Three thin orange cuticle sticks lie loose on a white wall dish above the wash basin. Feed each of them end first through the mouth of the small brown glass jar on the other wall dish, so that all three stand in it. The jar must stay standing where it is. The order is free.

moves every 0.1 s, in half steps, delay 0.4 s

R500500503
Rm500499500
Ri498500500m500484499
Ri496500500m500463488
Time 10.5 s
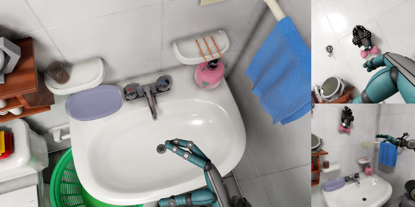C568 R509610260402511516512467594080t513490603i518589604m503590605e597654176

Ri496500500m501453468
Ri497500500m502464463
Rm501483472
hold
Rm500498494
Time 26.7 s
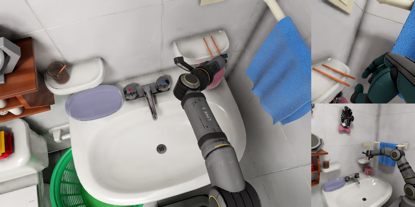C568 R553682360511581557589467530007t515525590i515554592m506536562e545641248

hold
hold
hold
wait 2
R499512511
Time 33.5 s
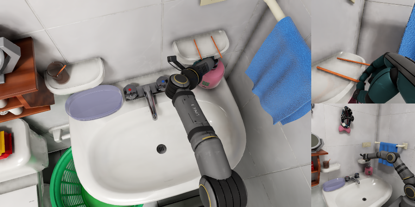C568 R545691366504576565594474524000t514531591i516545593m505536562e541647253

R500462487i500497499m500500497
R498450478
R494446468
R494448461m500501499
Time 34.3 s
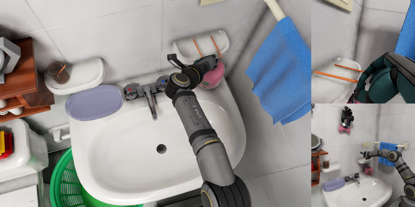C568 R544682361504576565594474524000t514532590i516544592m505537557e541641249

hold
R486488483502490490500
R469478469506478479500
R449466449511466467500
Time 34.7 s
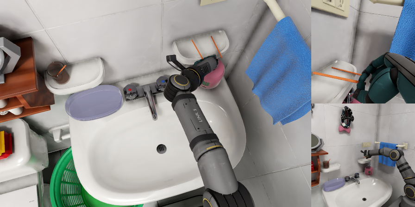C568 R544679359504576565594474524000t514532590i516544592m505537556e542639246

R436462439512458458500
R421460443514452454500
R409460454514450454500
R398462468513450453500
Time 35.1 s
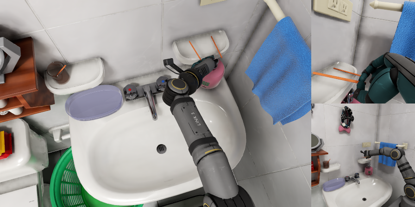C568 R540677355505574568589466531000t514532590i516544592m505537556e541635242

R389462476514448452500
R385462481514448452500
R385462484516448453500
R385460484516450453500
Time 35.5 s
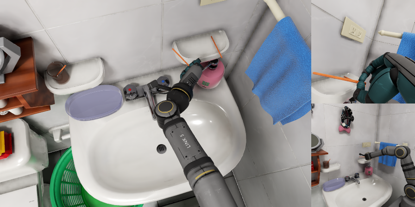C568 R529671348504568573571446546000t514532590i516544592m505537556e540630233

R386460486516450453500
R385460487516450453500
R386460486516448453500
R385460487516448453500
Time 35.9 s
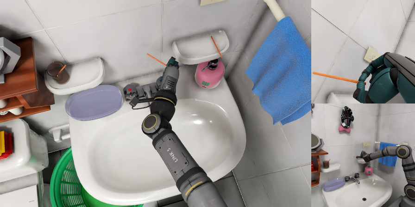C568 R509664345499561579535426557000t514532590i516544592m505537556e538628228

R386460486514448452500
R386460486514448452500
R389460486516450453500
R399464488514454457500
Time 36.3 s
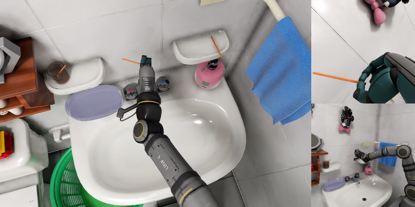C568 R493658343493556583504417556000t514532590i516544592m505537556e537628228

R411468491513460463500
R417474491510462465500e516516538
R413474492510460463500e534528563
R405468496513456460500e534540578
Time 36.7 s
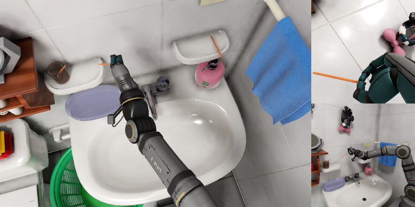C568 R473652341483552584465417544000t514532590i516544592m505537556e536629229

R400472505515454459500
R398486518515454459500
R404504526513458463500
R417514528510462468500
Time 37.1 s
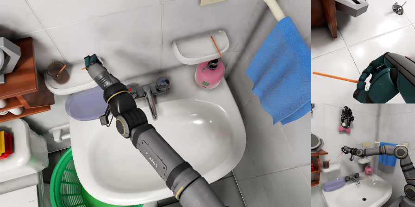C568 R458648339477552582440426530000t514532590i516544592m505537556e539632236

R441514520508474478500
R468508511505484488500
hold
hold
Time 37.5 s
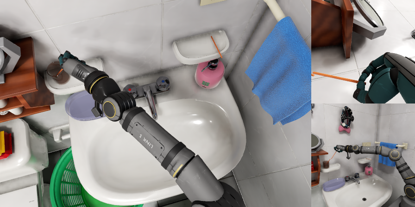C568 R443647342469552580421439509000t514532590i516544592m505537556e534642248

hold
hold
hold
hold
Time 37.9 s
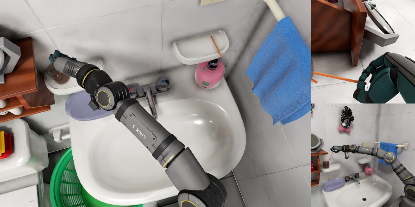C568 R439648344466552579418443502000t514532590i516544592m505537556e530646251

hold
R503498500
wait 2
R491518505
R481536508t502503499m500500499
R468558511
R464568510
R464572510501502502500
R465568508
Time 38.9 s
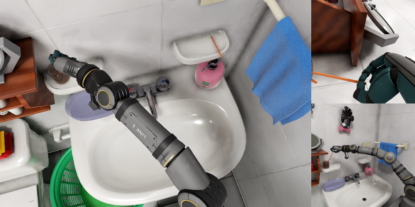C568 R438649344466551579418443502000t514532590i516544592m505537556e529648251

R472558507
R478544505500500500500
R487528503
hold
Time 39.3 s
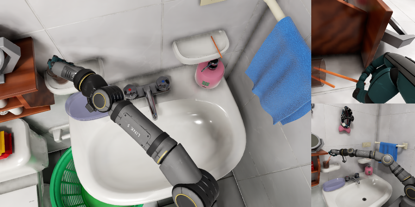C568 R433658345466551579418443502000t516532590i516544592m505537556e527652254

hold
hold
hold
Rt500502499
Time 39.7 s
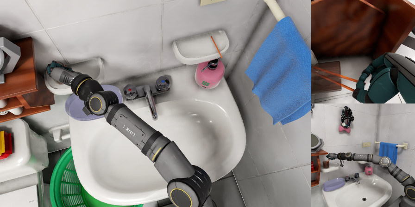C568 R429666346466551579418443502000t516532590i516544592m505537556e524657256

Rt500501500i500499500
Rt500499500i500501500
Rt500498500i500502500
Rt500498500i500502500
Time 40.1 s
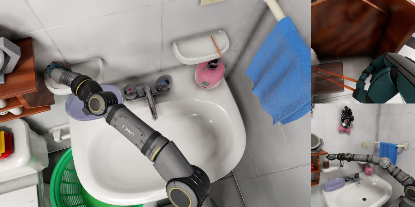C568 R428667346466551579418443502000t516532590i516544592m505537556e524658256

Rt500497500i500503500
Rt500493500i499509500m500499503
Rt500495500m500500505
Rt500497500i499506500m500500505
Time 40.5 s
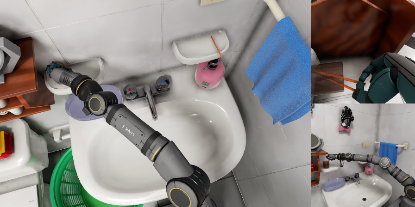C568 R429667346466551579418443502000t515530591i516545592m505537556e524658256

Rt499500500m500500504
R503496500i499500500
R510488497
R518478493
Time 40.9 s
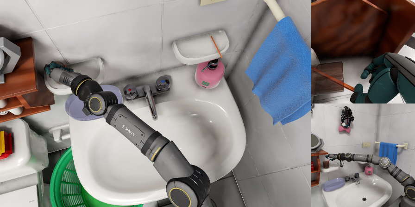C568 R429667346466551579418443502008t515525591i516554592m505537560e524658256

R531464484500504503500
R545454476498508507500
R563450460494518515500
R579454447491530526500
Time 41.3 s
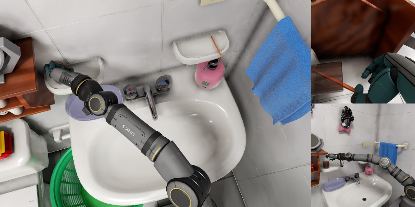C568 R429666346466551579418443502007t514525591i515554592m505537562e525657256

R596464443489540533500
R610478450487548537500
R623496473487552540500
R634512495485554541500
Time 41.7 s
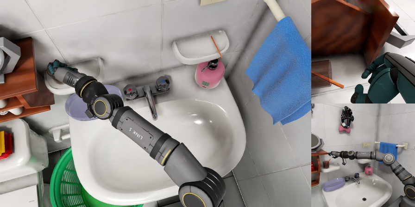C568 R437659341469551580423437509007t514525591i515554592m505537562e534647252

R639522514483554543500
R644526523483554543500
R645528527485554544500
R645528527485554544500
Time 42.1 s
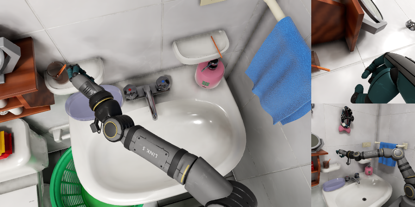C568 R455656336480551584442425532007t514525591i515554592m505537562e545637244

R645528530485554544500
R645528530485554544500
R645528530485554544500
R647528529486554543500
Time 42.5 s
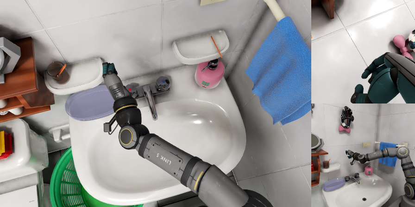C568 R475660338489554583468419549007t514525591i515554592m505537562e549634241

R647526529485554541500
R645526527485554541500
R644526528483554543500
R644528528485554544500e530514511
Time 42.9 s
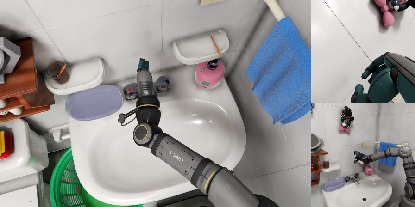C568 R500665343500560580508420560007t514525591i515554592m505537562e554633238

R645528530485554544500e533518517
R645528530486554543500e535522520
R643528531485554541500e532526526
R639530535485552541500e530534532
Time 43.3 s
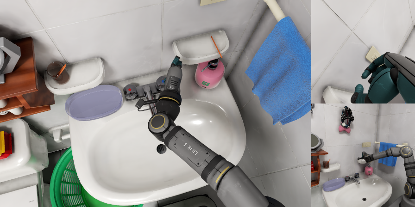C568 R523670347508568573542431559007t514525591i515554592m505537562e558634238

R624538548485548538500e523548549
R604542559488544536500e513562562
R581544563489536530500
R560540556492530525500
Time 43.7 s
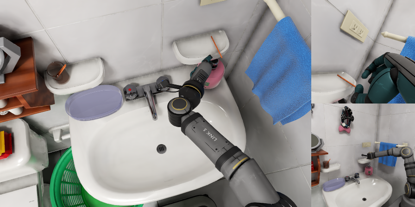C568 R545674352511575565572449547007t514525591i515554592m505537562e563638242

R538528539494520515500
R521514522
hold
hold
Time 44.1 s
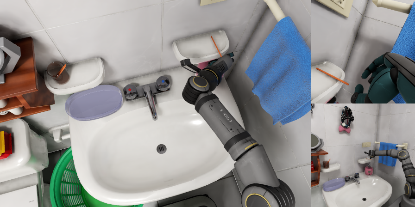C568 R558680360510581558587464534007t514525591i515554592m505537562e565645249

hold
hold
R502512512
R502526522
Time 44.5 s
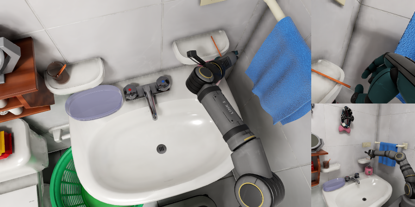C568 R562683363510582556591469529007t514525591i515554592m505537562e563650254

R503536531
R501538533
R502534530
R501526523
R502516514
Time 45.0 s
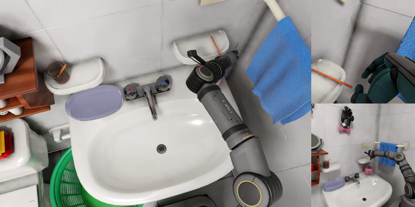C568 R562685365510582556591469529007t514525591i515554592m505537562e563652255

R501510507
hold
hold
hold
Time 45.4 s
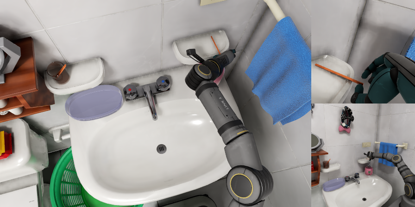C568 R562690370510582556591469529007t514525591i515554592m505537562e560657260

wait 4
R498498501
hold
hold
R500500500
hold
hold
Rt501504500i501494500
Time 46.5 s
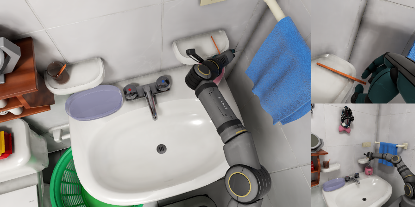C568 R562691370510582556591469529007t514525591i515554592m505537562e560658260

hold
Rt500504500i501494500
Ri501494500
Rt500502500i501494499
Rt500502500
Rt500499500i500499500
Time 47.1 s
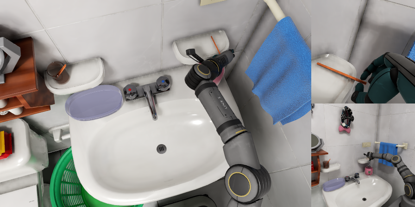C568 R562691370510582556591469529002t515528591i515549592m505537562e560658260

Rt500501499i500498499
Rt500502498i500497498m500500497
Rt500504498i500496498
R500494497
